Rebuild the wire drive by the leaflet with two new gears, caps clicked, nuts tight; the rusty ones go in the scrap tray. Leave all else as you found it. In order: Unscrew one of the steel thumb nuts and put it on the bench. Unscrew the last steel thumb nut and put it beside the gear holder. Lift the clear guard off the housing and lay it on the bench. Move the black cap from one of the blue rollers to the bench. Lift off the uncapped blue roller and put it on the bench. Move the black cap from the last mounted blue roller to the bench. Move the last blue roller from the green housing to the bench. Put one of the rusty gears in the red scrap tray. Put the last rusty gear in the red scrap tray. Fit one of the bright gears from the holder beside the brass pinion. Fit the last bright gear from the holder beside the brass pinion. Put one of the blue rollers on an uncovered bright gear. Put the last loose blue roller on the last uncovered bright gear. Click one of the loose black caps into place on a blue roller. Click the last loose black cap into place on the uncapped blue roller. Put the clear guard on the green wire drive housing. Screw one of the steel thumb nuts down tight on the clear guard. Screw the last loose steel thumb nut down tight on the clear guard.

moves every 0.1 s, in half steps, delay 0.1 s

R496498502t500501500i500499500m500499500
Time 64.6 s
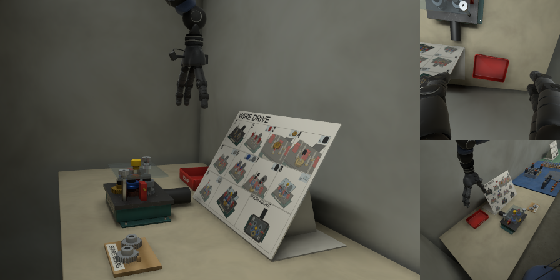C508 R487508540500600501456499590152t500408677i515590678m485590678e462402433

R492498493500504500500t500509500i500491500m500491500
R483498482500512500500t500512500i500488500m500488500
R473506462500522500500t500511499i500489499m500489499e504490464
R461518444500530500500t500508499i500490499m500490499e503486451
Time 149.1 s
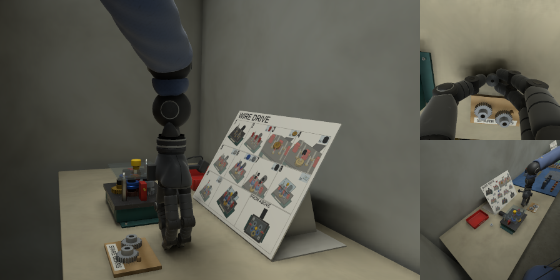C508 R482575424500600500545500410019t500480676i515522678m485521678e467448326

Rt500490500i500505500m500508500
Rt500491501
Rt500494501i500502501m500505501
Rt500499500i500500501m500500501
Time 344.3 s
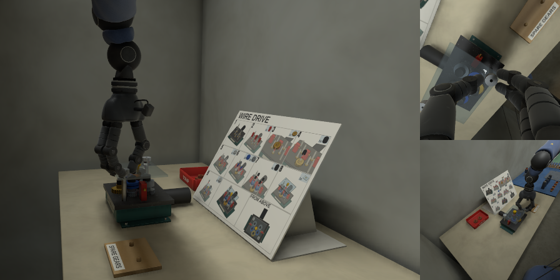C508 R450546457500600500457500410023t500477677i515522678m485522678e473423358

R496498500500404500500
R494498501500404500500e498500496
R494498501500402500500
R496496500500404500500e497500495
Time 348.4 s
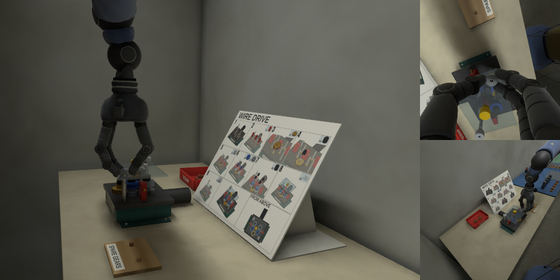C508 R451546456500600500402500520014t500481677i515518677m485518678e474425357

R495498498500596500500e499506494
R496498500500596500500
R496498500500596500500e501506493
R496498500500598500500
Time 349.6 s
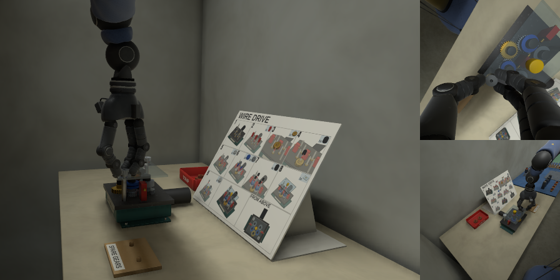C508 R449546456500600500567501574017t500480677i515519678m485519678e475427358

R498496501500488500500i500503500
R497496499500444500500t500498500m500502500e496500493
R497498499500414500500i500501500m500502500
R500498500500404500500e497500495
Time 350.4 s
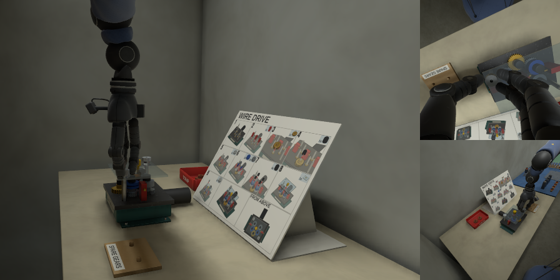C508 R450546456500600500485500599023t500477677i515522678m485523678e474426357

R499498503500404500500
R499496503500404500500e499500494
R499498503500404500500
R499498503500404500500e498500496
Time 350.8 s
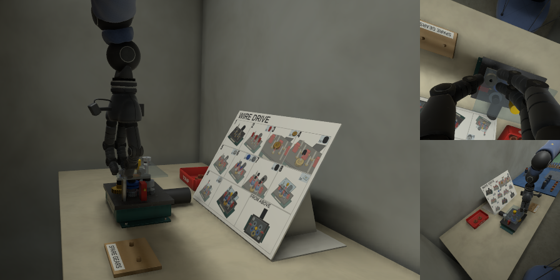C508 R450546456500600500424500565023t500477677i515522678m485523678e474425357

R499498503500404500500
R497496504500404500500e498500496
R497496504500402500500
R497498504500404500500e499500498
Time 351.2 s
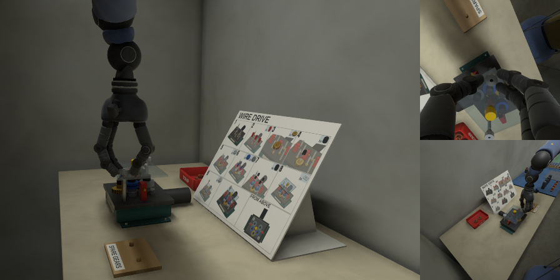C508 R451546456500600500400500500023t500477677i515522678m485523678e474425358

R496498502500404500500
R495496503500404500500e500500496
R495496503500404500500
R495498503500404500500e498500496
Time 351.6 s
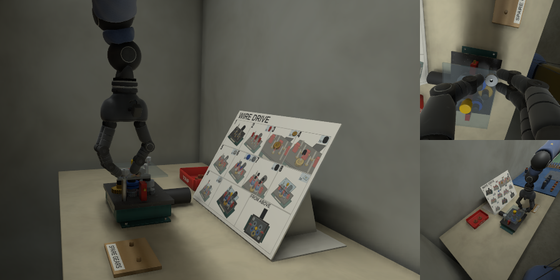C508 R450546457500600500423500436023t500477677i515522678m485523678e474424358

R495498503500402500500
R496496502500404500500e499500494
R496496502500404500500
R494498501500404500500e499500494
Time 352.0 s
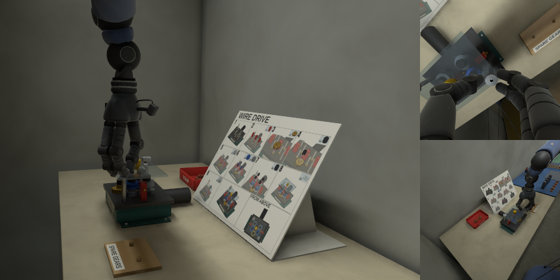C508 R450546457500600500484500401023t500477677i515522678m485523678e473423359

R494500501500402500500
R496498500500404500500e498500492
R496498500500404500500
R495496498500404500500e498500492
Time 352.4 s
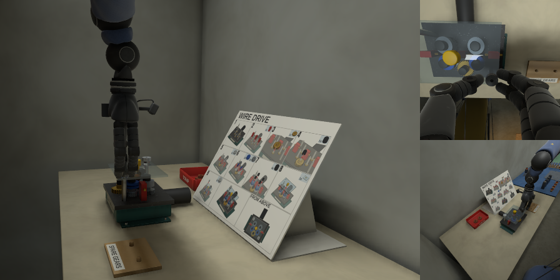C508 R450546457500600500544500410023t500476677i515522678m485523678e473423359

R495498498500402500500
R496496497500404500500e496500493
R497498499498404501500
R497498499498404501500e501502493
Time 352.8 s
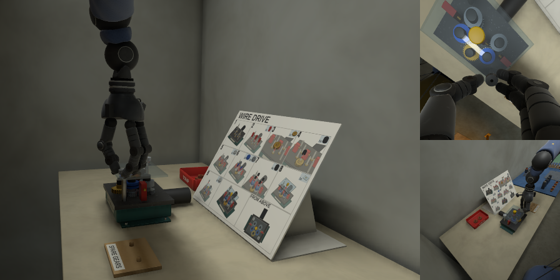C508 R449546456500600500595500468023t500476677i515522678m485523678e473422359

R497498499501412502500t500506500i500496501m500494500
R497498499500442500500e499502489
R497498499500470500500t500505500i500496501m500494500
Rt500503499i500498499m500498499
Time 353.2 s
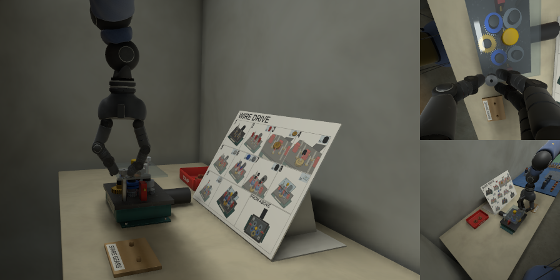C508 R449546456500600500598500521017t500480677i515520679m485519679e472421359

R498498501500498500500t500507496i500495497m500495497
Rt500511495i500492496m500492496
Rt500511495i500492497m500492497
R496496502500502500500t500511496
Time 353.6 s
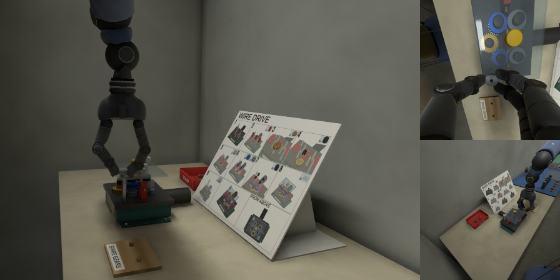C508 R449546456500600500597500523015t500481676i515518678m485518678e472422359

R496496502500512500500
R496496502500530500500
R497496504499560498500e501500497
R497496504499586498500
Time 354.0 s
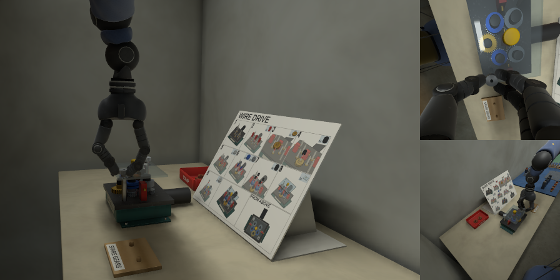C508 R449546456499600500600501508015t500481676i515518678m485518678e472422359

R497496504500596500500e501506493
R499496503500596500500
R499496503500596500500e501508493
R499496503499596498500
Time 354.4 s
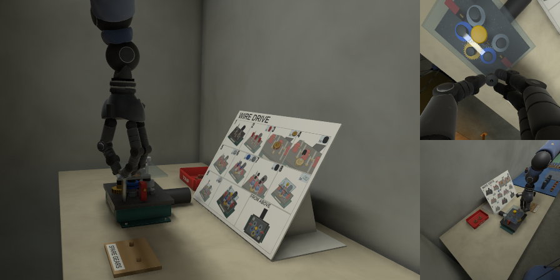C508 R449546457499600500582501443015t500481676i515518678m485518678e473422359

R499496503501598497500e500506491
R499496503501596497500
R500496500500596500500e502508490
R500496500500598500500
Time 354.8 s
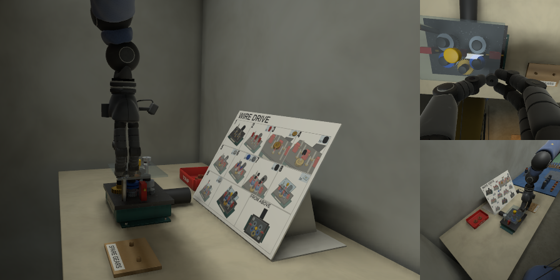C508 R450546457500600500525500403015t500481676i515518678m485518678e473423359

R500496500500598500500e500506491
R500496500499596498500
R500496500499596498500
R500496500499598498500e502508492
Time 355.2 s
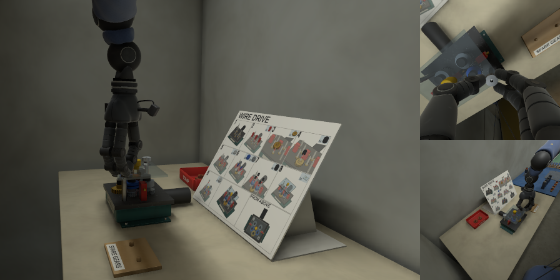C508 R450546457500600500456500410014t500481676i515518678m485518678e474424359

R499496498500596500500
R497496499500596500500e499504489
R497496499500598500500
R497496499499596498500e500502496
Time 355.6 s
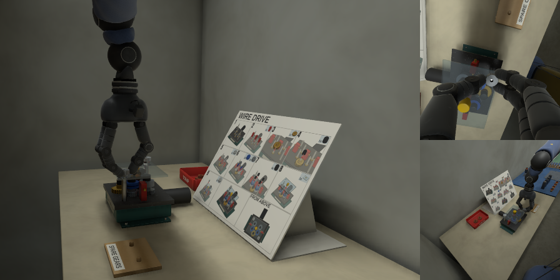C508 R451546457500600500408500461014t500481676i515518678m485518678e474425358

R496496497499596498500
R496496497499598498500e501506493
R496496497500596500500
R495496498500596500500e500506491
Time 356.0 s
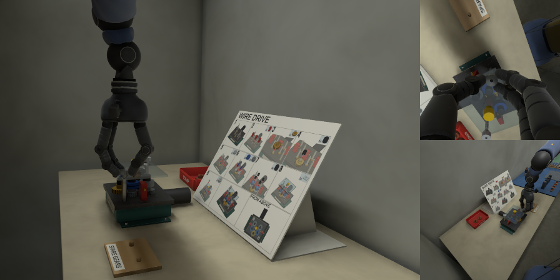C508 R451546456500600500405500530014t500481676i515518678m485518678e474425357

R495496498500598500500
R496496500499596498500e501504493
R496496500500596500500
R494496501500596500500e501506493
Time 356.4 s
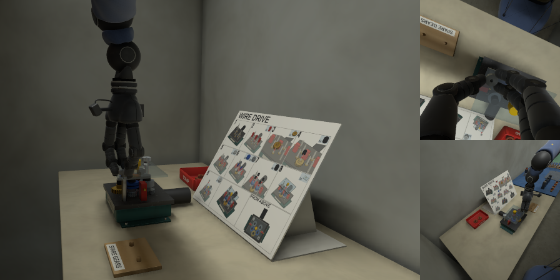C508 R451547456500600500447500585014t500481676i515518678m485518678e474426357

R494496501500596500500
R494496501499596498500e501502497
R494496501499596498500
R495496503500596500500t500506498i500495499m500496499e501506493
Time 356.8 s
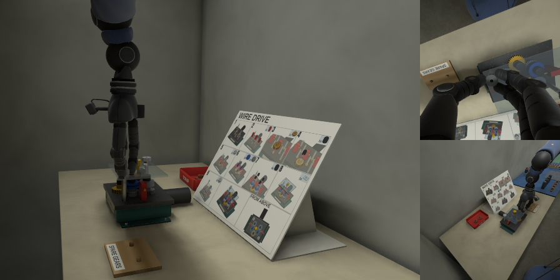C508 R450547455500600499515501599014t500481676i515518678m485518678e474426358

R495496503502596499500t500501500i500499500m500499500
R495496503502588499500t500499500i500501500m500501500
R496498502500552500500t500498500i500503500m500503500e501506493
R496498502500510500500t500498499
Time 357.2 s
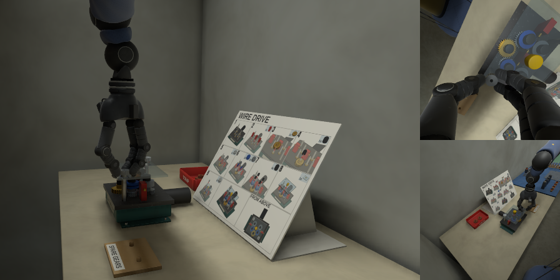C508 R449546456500600500572500570018t500480677i515519678m485520678e475427357

R498496501500460500500
R500496500500422500500t500499500e498504492
R500498500500406500500t500499500
R500498500500402500500t500499500m500501500e497500495
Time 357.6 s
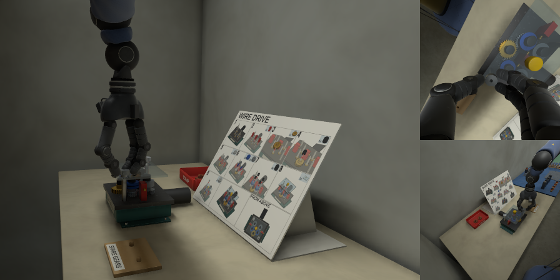C508 R450546456500600500543500590021t500478676i515521678m485521678e474426357

R500498500498404501500t500499500
R498496501500404500500
R498498501500404500500i500501500e498502492
R498498501500402500500
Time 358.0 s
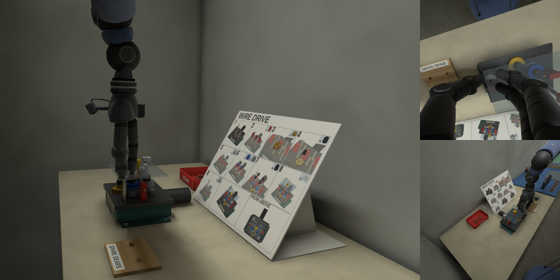C508 R450546456500600500475500597023t500477676i515521678m485522678e474426357

R499496503500404500500e496498497
R499498503500404500500
R499498503500404500500
R499498503500402500500e499500498
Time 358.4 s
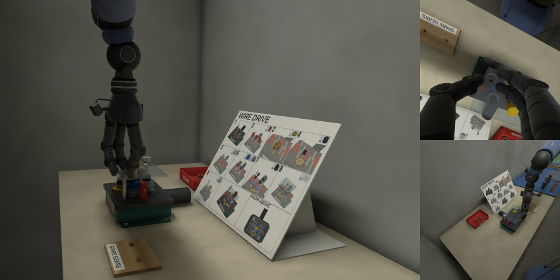C508 R450546456500600500418500557023t500477676i515522678m485522678e474426357

R499496503500404500500
R497496504500404500500
R496498505500406500500e499502498
R497498504500402500500
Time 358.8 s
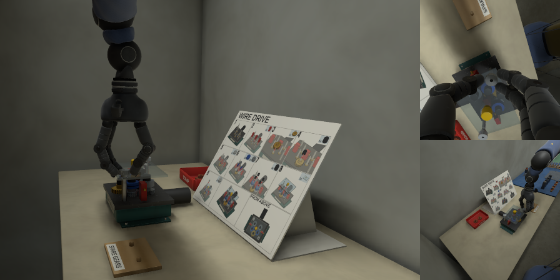C508 R451546456500600500400500499023t500477676i515522678m485522678e474425358

R497496504500404500500e498498496
R495496503500402500500
R495498503502402499500e497500495
R495498503500402500500
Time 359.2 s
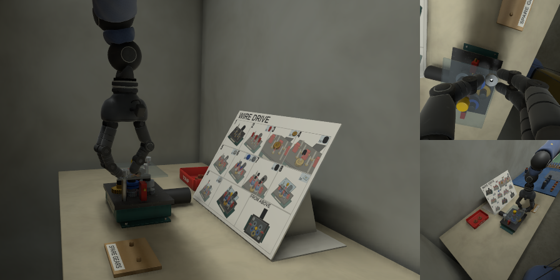C508 R450546457500600500431500428023t500477676i515522678m485522678e473424358

R496496502500404500500
R495496503500404500500e499502494
R496498500500404500500
R494498501500404500500e498498496
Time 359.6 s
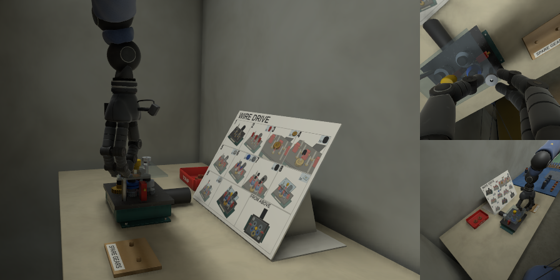C508 R450546457500600500494500400023t500477676i515522678m485522678e473423359

R494498501500404500500
R496496500500404500500e498500492
R496498497500404500500
R496498497500402500500e498500492
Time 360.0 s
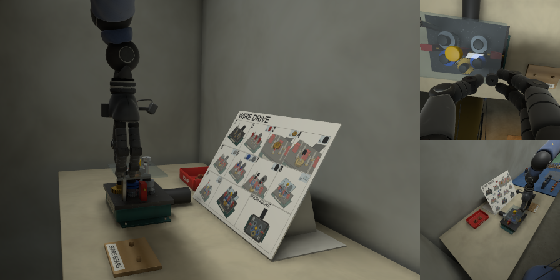C508 R450546457500600500560500420023t500477676i515522678m485522678e473423359

R495498498500402500500
R496496500500404500500e498500492
R497498499498404501500
R497498499498406501500t500502500i500497500m500497500e500502496
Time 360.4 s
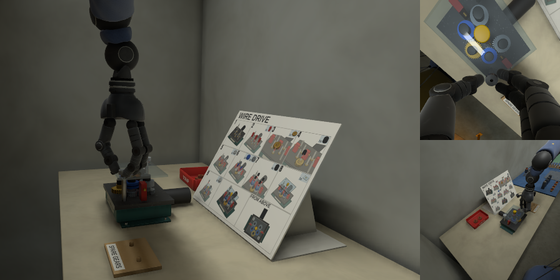C508 R449546457500600500598500479023t500477676i515522678m485522678e473422359

R497498499500430500500t500504500i500495500m500495500
R497498499500460500500t500504500i500495500m500495500
R497498499500484500500t500504500i500495500m500495500
Rt500503499i500497499m500497499
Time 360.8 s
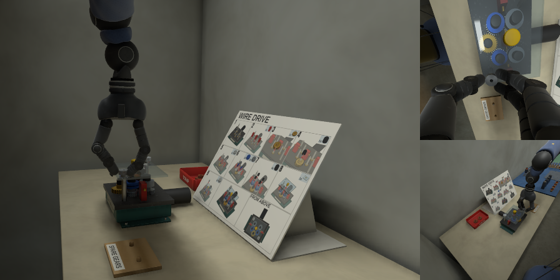C508 R449546456500600500597500523017t500479677i515519679m485519679e472422359

R496498502500500500500t500507497i500494497m500495497
Rt500511495i500491496m500492496
Ri500492497
R498496501500508500500t500511496i500491497m500491497
R496496502500520500500e499500494
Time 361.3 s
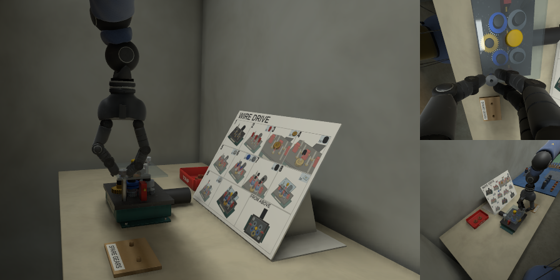C508 R449546456500600500597500523014t500481676i515518678m485518678e473422359

R496496502500548500500
R497496504499576498500e501502497
R497496504499594498500
R497496504500598500500e501508493
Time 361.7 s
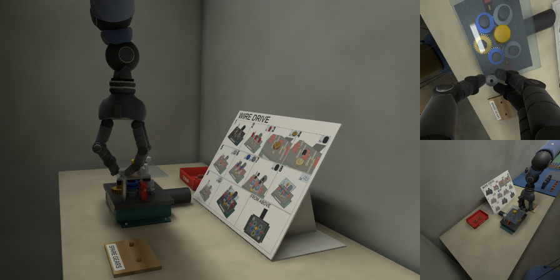C508 R449546457500600500598500482014t500481676i515517678m485518678e473422359

R499496503502596499500
R499496503502596499500e499508494
R499498503500598500500
R499496503500596500500e501506493
